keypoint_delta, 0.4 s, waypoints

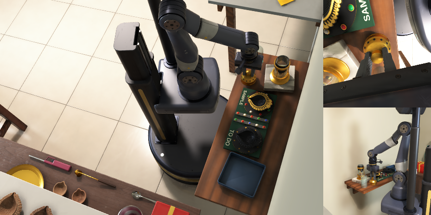R 111 1459 881, 0 100 0, -95 0 31, 25. Camera 1514, -17 88 45, 98 19 0

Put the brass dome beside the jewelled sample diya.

R500503500516500495483500506
